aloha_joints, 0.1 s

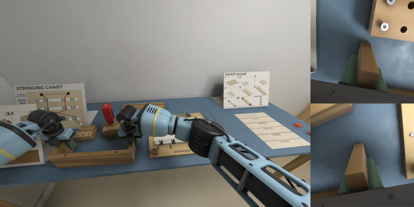R joints 92 -5 -84 62 -108 89 68, 513 76 41, 2 0 -100, -3 -100 0, 18. L joints 76 55 -59 83 -109 90 21, 526 418 40, 3 0 -100, -3 -100 0, 21. Torso joints 470. Base. Camera 159 -9 546, 82 -8 -57, -10 -99 0
[1.325, 0.965, -1.028, 1.452, -1.894, 1.571, 0.362, 0.19, 1.614, -0.090, -1.464, 1.075, -1.894, 1.546, 1.188, 0.16, 0.470, 0.000, 0.000, 0.000]

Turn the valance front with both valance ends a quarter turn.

[1.319, 0.969, -1.026, 1.459, -1.897, 1.560, 0.365, 0.34, 1.612, -0.087, -1.469, 1.084, -1.901, 1.541, 1.195, 0.35, 0.469, 0.000, 0.000, 0.000]
